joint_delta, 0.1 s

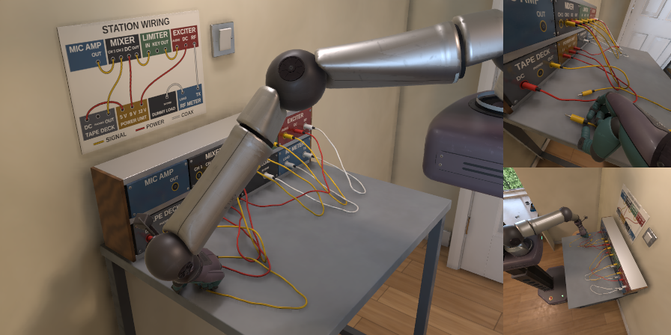R joints -32 100 38 48 91 -81 9, 533 307 -3, 46 -1 -89, -3 -100 0, 6, tips 17 32 106, 18 62 108, 6 43 74, -10 40 66, -21 39 60. Torso joints 849. Base. Camera -76 785 594, 61 -68 -41, -76 -65 -3

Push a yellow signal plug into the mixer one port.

R500501500499500501500494t500504500i501495500m500500500r500500500l500500500 B500500500
